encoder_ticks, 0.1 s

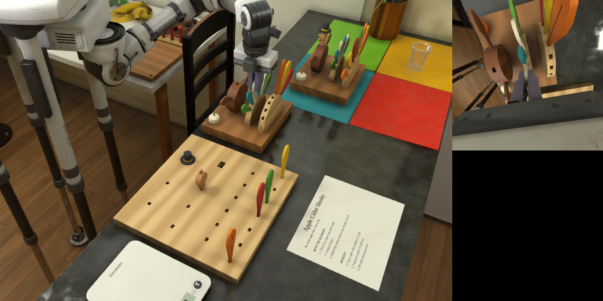R joints -50 109 71 107 71 105 -129, 682 -37 155, 4 9 -99, 92 -39 0, 5. Torso joints 688. Base. Camera 691 -1056 844, -6 73 -68, 99 10 2
1478,3284,2861,3268,2856,3241,584,5,688,0,0,2048

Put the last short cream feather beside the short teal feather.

1478,3284,2861,3268,2856,3241,584,22,688,0,0,2048
